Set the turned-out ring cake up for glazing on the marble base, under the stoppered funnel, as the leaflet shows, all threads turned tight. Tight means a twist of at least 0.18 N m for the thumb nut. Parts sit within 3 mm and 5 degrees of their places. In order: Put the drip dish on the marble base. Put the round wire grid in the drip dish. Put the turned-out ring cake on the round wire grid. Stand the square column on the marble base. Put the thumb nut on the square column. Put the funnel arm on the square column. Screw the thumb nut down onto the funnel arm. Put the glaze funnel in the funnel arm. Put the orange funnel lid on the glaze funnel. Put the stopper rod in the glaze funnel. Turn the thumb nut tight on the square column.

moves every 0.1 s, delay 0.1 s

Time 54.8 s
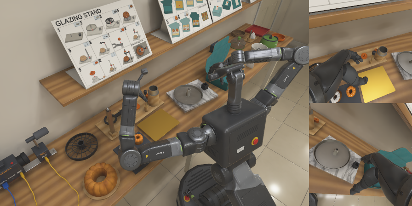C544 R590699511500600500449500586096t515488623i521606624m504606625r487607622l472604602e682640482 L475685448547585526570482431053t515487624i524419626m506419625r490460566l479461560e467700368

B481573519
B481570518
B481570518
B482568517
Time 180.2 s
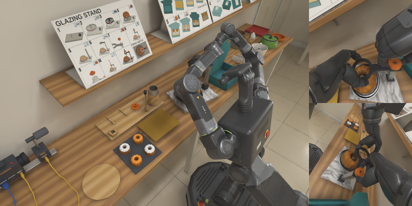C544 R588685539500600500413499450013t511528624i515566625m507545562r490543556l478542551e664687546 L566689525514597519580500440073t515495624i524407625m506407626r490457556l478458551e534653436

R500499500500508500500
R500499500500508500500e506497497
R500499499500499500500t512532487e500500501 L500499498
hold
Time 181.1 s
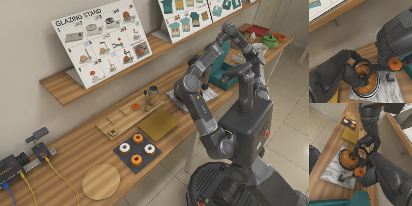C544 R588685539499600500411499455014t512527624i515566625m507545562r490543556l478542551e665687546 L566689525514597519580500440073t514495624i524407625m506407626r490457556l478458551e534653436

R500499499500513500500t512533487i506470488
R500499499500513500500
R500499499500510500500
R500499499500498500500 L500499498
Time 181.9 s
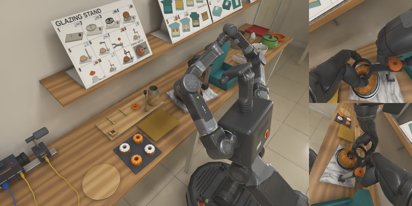C544 R587685539500600499406499465014t513527624i515566625m507545562r490543556l478542551e666687545 L566689526514597519580500440073t514495624i524407625m506407626r490457556l478458551e534653436

Rt509525491i504477492 Lt502477498i499512500m500511499
R500498499t503509498i501492498 L500498498t500492500i500504500m500504500
Rt500499500i500501500 Lt500501500i500499500m500499500
R500497499t500499500 L500497498t500502500i499499500m500499500
R500495499t501499500i500502500 L499495498t499502500i499498500m500499500
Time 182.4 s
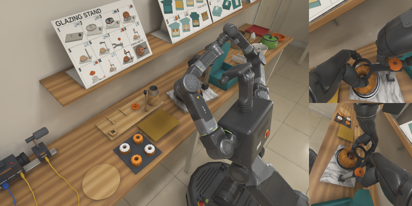C544 R588685539500600500406499465016t512526624i515568625m507545562r490543556l478542551e666687545 L566689525514597519580500440075t514496624i525406625m506406626r490457556l478458551e534653436

R500487498t501498500i500502500 L498487496t499502500i500498500m500498500
R501478498t501494500i500505500m500499502r500499501l500499501 L496479494t500506500i500495500m500495500r500501501l500501501
R507472498499503503500t501489500i500511500m500499506r500499502 L488474492500501501500t501511500i500492500m500489500r500501502l500500503
R516472498498505507500t502486500i500515500r500498506l500499504 L477475491499501502500t501511499i500493500r500502506l500501504
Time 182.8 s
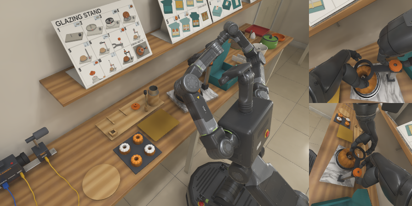C544 R588681540499600500406499466020t513523624i515571625m507545563r490543556l478541551e665685545 L565685525514597519580500440083t513501624i524403625m506403626r490458556l478458551e534652435

R534480503497508511500t501486500i500515500m500500506r500499504 L462485489498502504500t501506499r500501504l501503504
R548490508497510512500i500508500m500500506l501499506 L452496487498502505500m500500499l501502505e476503482
R558497513498510512500r500498503 L446507484498503506500m500502500r500500502e470506478
R559499513498509511500m500500503r500498503l501499504 L446512482498503506500e469509477
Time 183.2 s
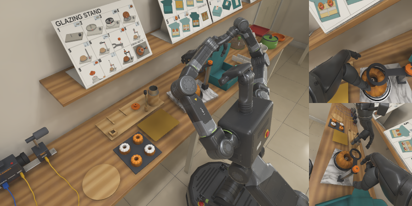C544 R599673541487599497404487476044t514507624i515588625m507544571r490541561l478540556e675688543 L552679521510598516578502438096t515511623i524395625m506394625r490459561l478461556e528651430

R556500512498508511500r500499503 L446516481498503506500r500500502l500500502e469512477
R550502511498508510500 L447518481498502505500r500500502e471514478
R540503509499507508500r500501501 L448520481498502506500r500500502e473514477
R529503506500505506500r500501501 L449521481498503506500r500500502l501500500e475515477
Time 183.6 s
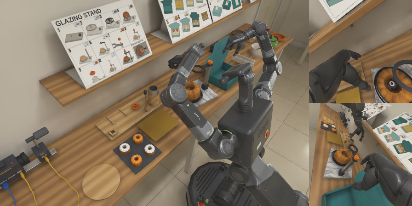C544 R620674547472596496405471487046t514505624i515588625m507544574r490539564l479539559e694697534 L531685514503599513575507435096t515511623i524396625m506396626r490459563l478461559e516655420

R516501503500503503500r500501501 L449522481498503506500
R506500500500501501500 L449522481498503505500r500500501
Rr500500501 L452520483498502505500
L457518485498501504500
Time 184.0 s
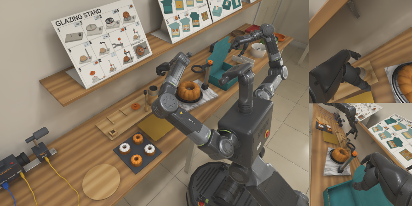C544 R627675549466594497406466492046t514505624i515588625m507544574r490540565l479539559e700701529 L511694507496599510572510432096t515511623i524396625m506396626r490459565l479461559e506662410

L466515487499501503500e489511485
R501499499 L475511490500501502500
L486505494
hold
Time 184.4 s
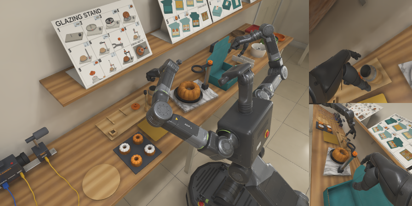C544 R627675549466594497406466492046t514505624i515588625m507544574r490540566l479539560e700701529 L497700502492599509571512430096t515511623i524396625m506396626r490459565l479461559e501667403

hold
hold
L500507499t500492501i500505501m500504500
L499516500
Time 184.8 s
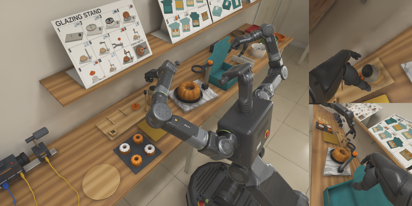C544 R627675549466594497406466492046t514505624i515588625m507544574r490540566l479539560e700701529 L495701502491599509570512430096t515511623i524396625m506396626r490459565l479461559e501667402

L497524501t500493501i500505500m500504500
L497524502t500495500i500504500m500504500
L498523501t500496500i500503500m500504500
L499520500t500497500i500504500m500504500e498506503
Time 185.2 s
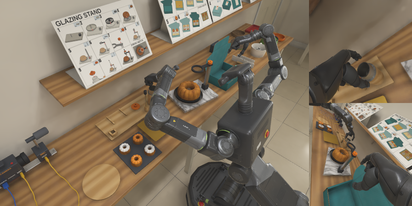C544 R627675549466594497406466492046t514505624i515588625m507544574r490540566l479539560e700701529 L495710503492599509570512430083t515501625i524403626m506402626r490459565l479461559e499671403

L499513499t500496500m500505500
L500504499500500500500t500496500i500503500m500505500
Lt500496500i500504500m500505500
Lt500496500m500505500
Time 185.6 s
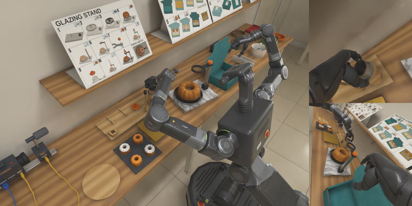C544 R627675549466594497406466492046t514505624i515588625m507544574r490540566l479539560e701700529 L494714503492599509570512430073t515496625i524407626m506408626r490459565l479461559e498673403

Lt500496500i500503500m500505500
L500498499t500496500i500504500m500505500
Lt500496500m500505500
Lt500496500i500504500m500505500
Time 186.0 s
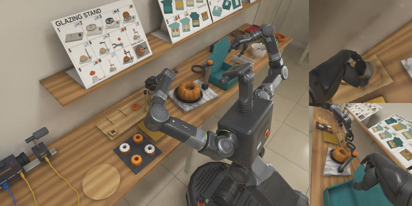C544 R627675549466594497406466492046t514505624i515588625m507544574r490540566l479539560e701700529 L494714503492599508570512430063t515492625i524412626m506414626r490459565l479461559e499673403

Lt500496500i500504500m500505500
Lt500496500i500504500m500505500
Lt500502500i500504500m500505500
Li500505500m500500499
Li500505500
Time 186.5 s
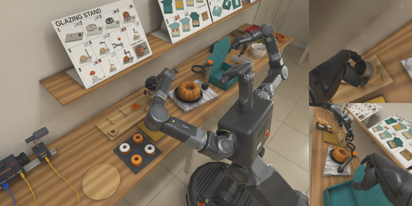C544 R627675549466594497406466492046t514505624i515588625m507544574r490540566l479539560e701700529 L494714503492599508570512430055t515489625i524418626m506420626r490459565l479461559e499673403

Li500505500m500499500
Lt500496500i500502500m500502500
Lt501486499i499505499m500507499r500500498l500500498
Lt501477497i499509498m500511498r500500497
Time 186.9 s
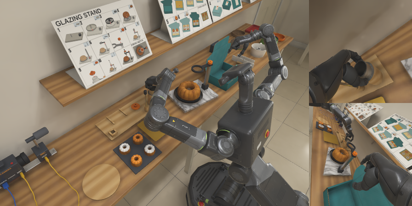C544 R627675549466594497406466492046t514505624i515588625m507544574r490540566l479539560e701700529 L494714503492599509570512430056t515492625i524422626m506420625r490459565l479461559e499673403

L500493498t502476497i499511498m500510498l501500497
L500483498t502476496i499514498m500512497r500500497
L500472499r500500497l501499498
L500467499t501476496l500500498
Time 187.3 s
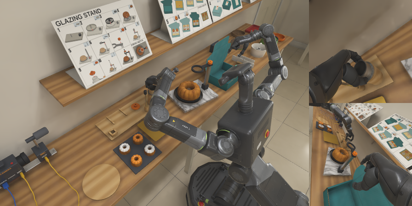C544 R627675549466594497406466492046t514505624i515588625m507544574r490540566l479539560e701700529 L494712503492599508570512430051t515488624i524422625m506422625r490460562l479461556e499672403

L501466499r500500497l500500498
L500466498
L501466499r500499497l500499498e509485504
L500467499e509485503
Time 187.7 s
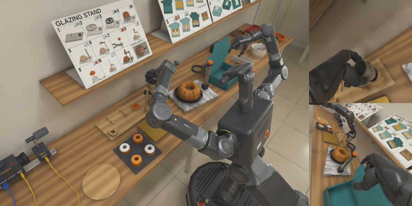C544 R627675549466594497406466492046t514505624i515588625m507544574r490540566l479539560e701700529 L494700503492599508570512430051t515489624i524422625m506422625r490460559l479460554e501668404

L507468496500502501500e508486500
L518470489500505500500r500499499l500499498e506487494
L534476486500510500500
L546480485500514500500
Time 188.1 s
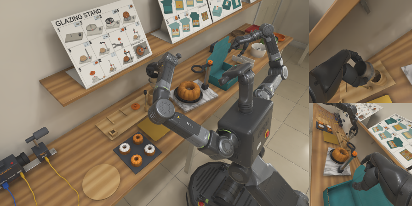C544 R627675549466594497406466492046t514505624i515588625m507544574r490540566l479539560e701700529 L497688502492599509568512428051t515489624i524422625m506422625r490459557l478459552e504662403

L553479490500516500500t502476496r499499499
L554476497500516500500
L553471505500516500500e514485512
L551468510500516499500e518483518
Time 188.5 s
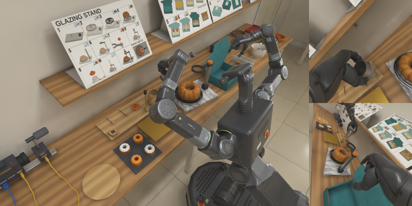C544 R627675549466594498406466492046t514505624i515588625m507544574r490540566l479539560e701700529 L516680498493599510553512416051t515489624i524422625m506422625r490457556l478459551e506658401

L548465514500515499500
L545464518500513499500
L544464520501512500500
L545464522501512500500
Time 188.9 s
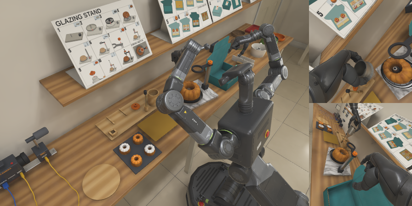C544 R627675549466594497406466492046t514505624i515588625m507544574r490540566l479539560e701700529 L535667504496599511535512407051t515489624i524422625m506422625r490457556l478459551e514652410

L545467524501513500500e535487532
L546471526500515500500e539489534
L544481529500516500500e537496534
L540496531501516500500e533498530
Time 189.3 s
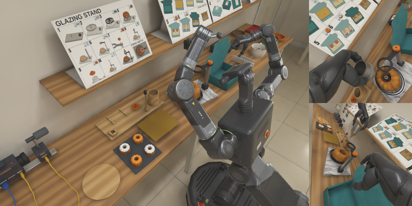C544 R627675549466594497406466492046t514505624i515588625m507544574r490540566l479539560e700700529 L553655515498599512518512402051t515489624i524422625m506422625r490457556l478459551e527647422

L529512527501513500500e522499517
L515523516501508500500e505501505
L505529505
L500532499
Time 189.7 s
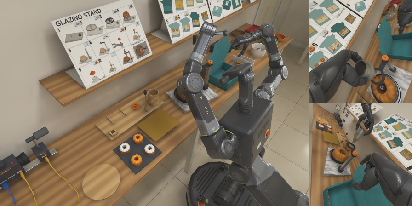C544 R627675549466594497406466492046t514505624i515588625m507544574r490540566l479539560e700700529 L565658525499599512501512401051t515489624i524422625m506422625r490457556l478459551e536646430

L499530498
L500528498
L501520498
hold
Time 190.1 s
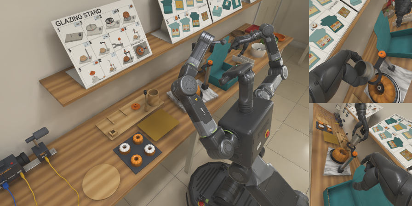C544 R627675549466594497406466492046t514505624i515588625m507544574r490540566l479539560e701700529 L565670526500599512500512401051t515489624i524422625m506422625r490457556l478459551e529650429

L500501498
hold
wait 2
L500501499
L500503500499500499500
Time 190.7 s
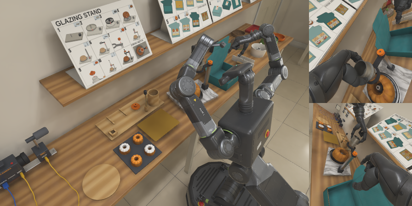C544 R627675549466594497406466492046t514505624i515588625m507544574r490540566l479539560e701700529 L565673526500599512500512401051t515489624i524422625m506422625r490457556l478459551e528651429

L500505500
L500505500
L500505499
L500505498
